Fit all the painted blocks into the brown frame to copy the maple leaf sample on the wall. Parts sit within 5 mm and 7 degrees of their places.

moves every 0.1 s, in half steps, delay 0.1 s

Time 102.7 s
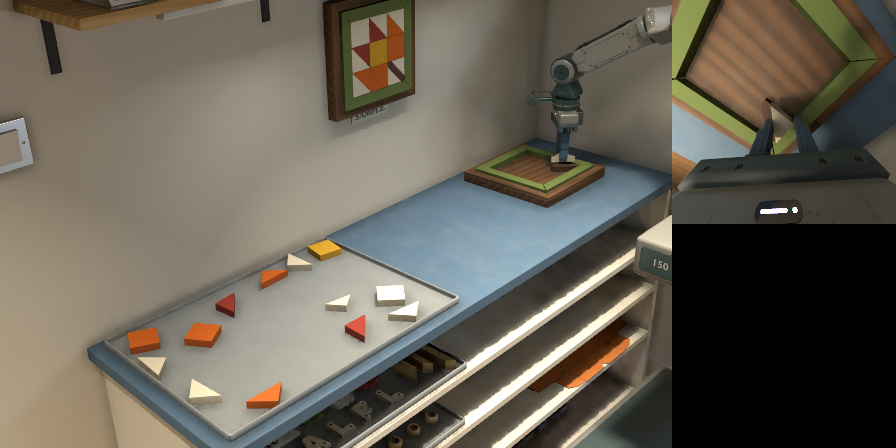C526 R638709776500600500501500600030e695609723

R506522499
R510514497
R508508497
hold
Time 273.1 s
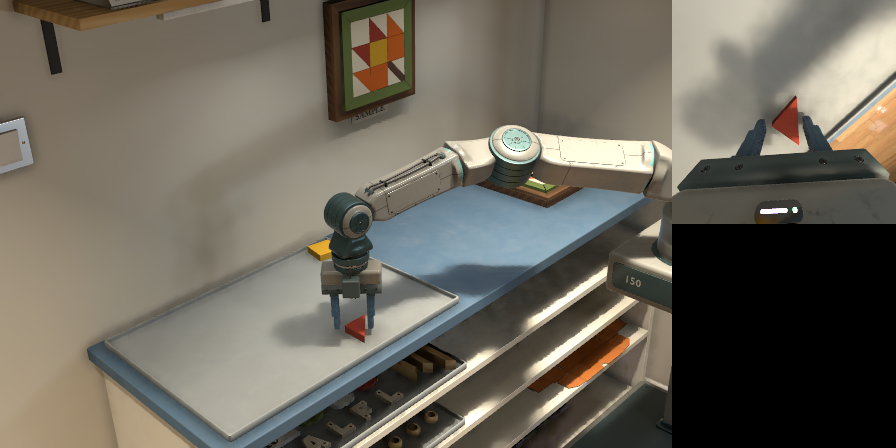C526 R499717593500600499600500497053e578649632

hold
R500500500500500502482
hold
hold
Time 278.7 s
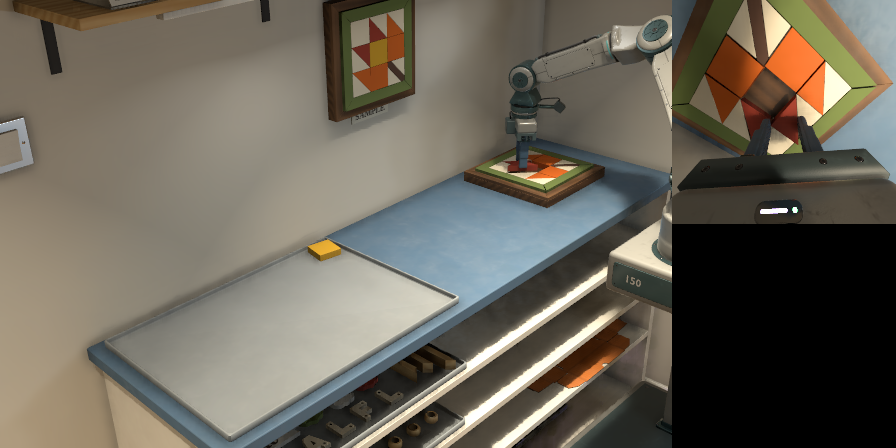C526 R610709766499600500498500400038e674619714

R500514498
R498516498
R495514497
R498508498
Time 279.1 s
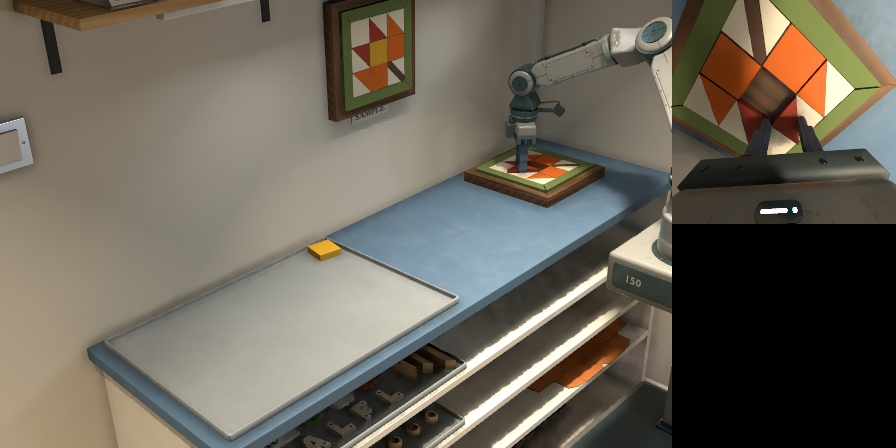C526 R609712765499600500498500400038e674621714

hold
hold
R500500500
R500500500500498500531
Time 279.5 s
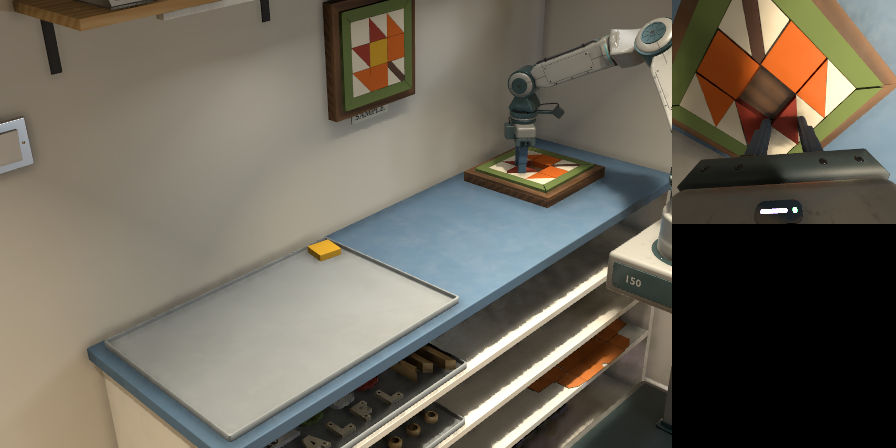C526 R609712765499600500498500400038e674621714

hold
hold
hold
R500498500
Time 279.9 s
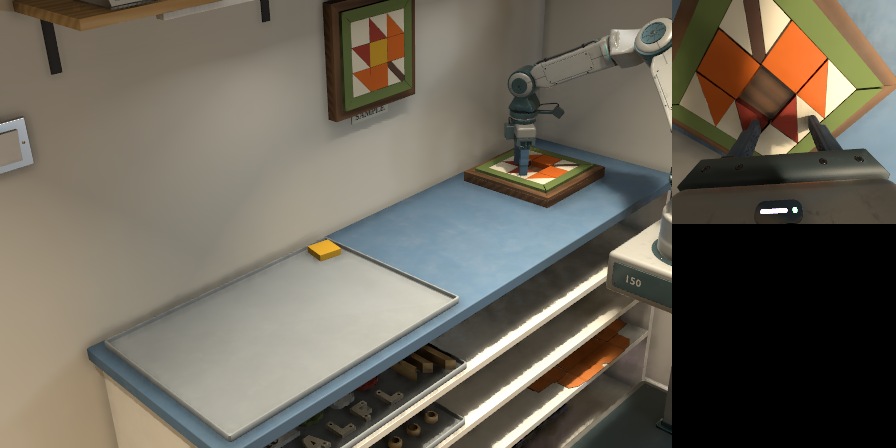C526 R609712765499600500499500400069e674621714

R500484498
R493468495500502500500
R468462476500504500500
R437470455500508500500
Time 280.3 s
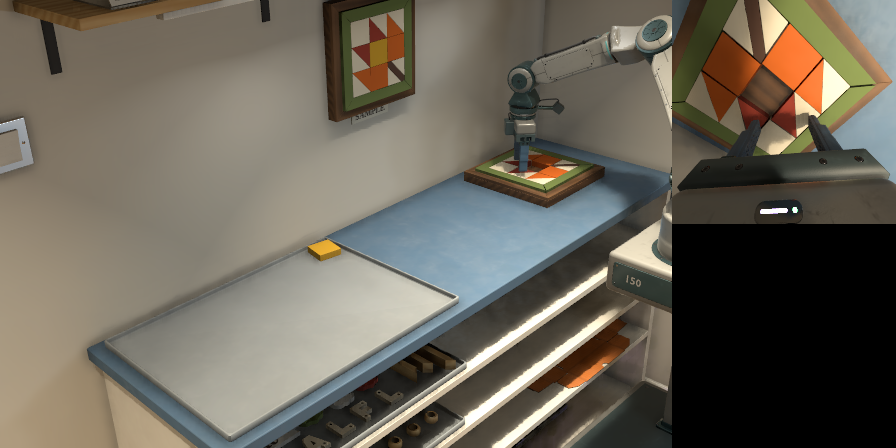C526 R607707764499600500498500400069e673618713

R407484433500518500500
R393496423500530500500
R385502418500540500500
R384504416500546500500e417500486
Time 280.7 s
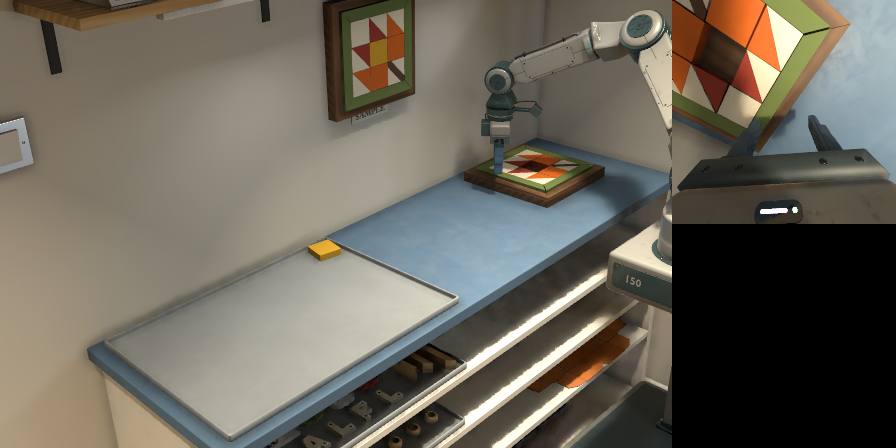C526 R583706747499600501475500403069e659615710

R384504416500550500500e415506484
R387504418500552500500
R384504416500554500500e412518481
R384504416500554500500e412526481
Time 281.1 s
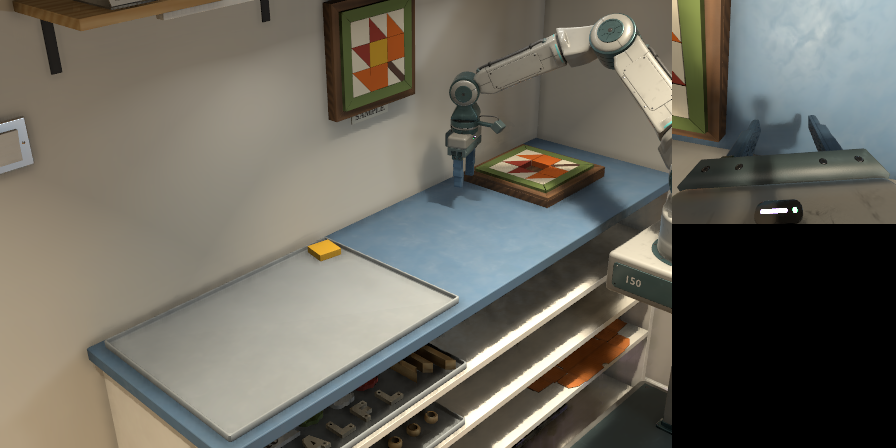C526 R560706729500600501442500419069e642617706

R385504418500550500500
R387504418500546500500e409534471
R396504425500538502500e419538472
R414504438500528502500
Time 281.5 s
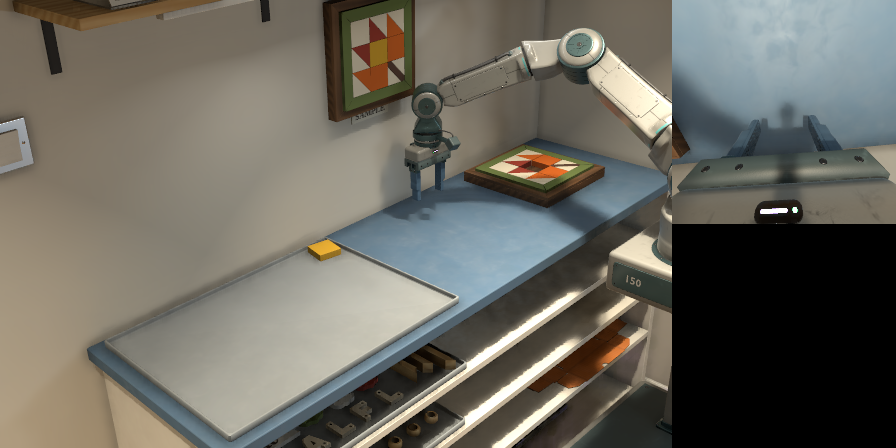C526 R538707714500600500420500440069e623624701

R437502455500518500500
R457500468500510500500
R478500485
R493498495500502502500
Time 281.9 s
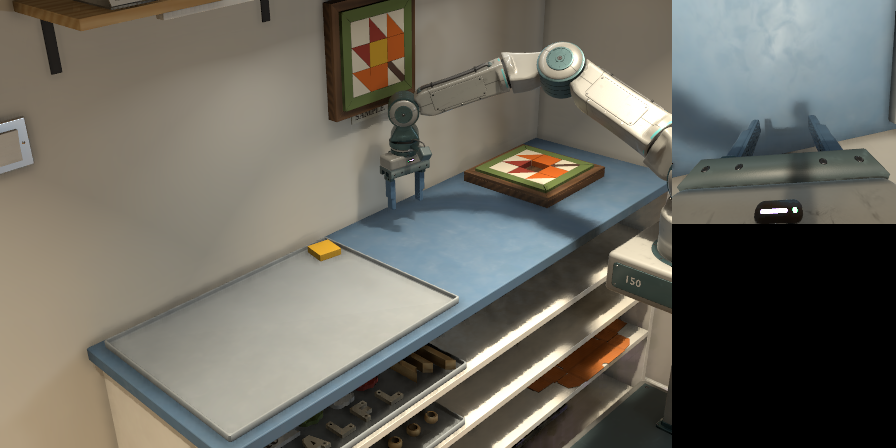C526 R530707708500600500416500445069e615627696

R500500500
hold
B501500500
B507500500
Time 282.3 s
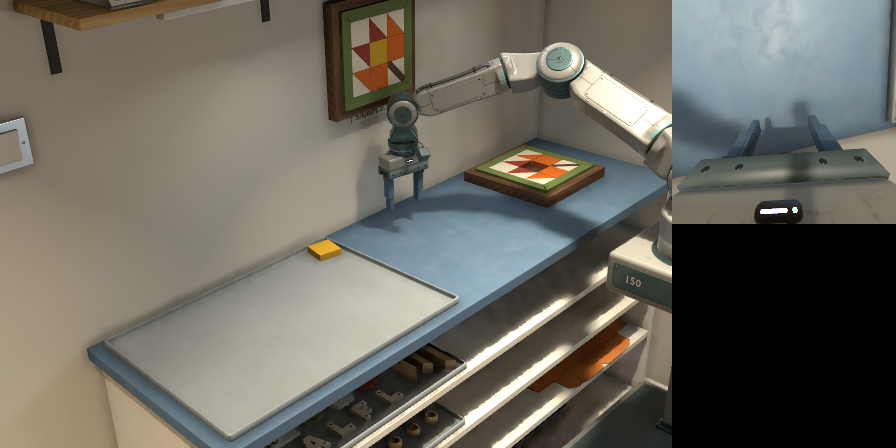C526 R530708708500600500416500446069e615627696

B519500500
B533500500
B546500501
B556500501
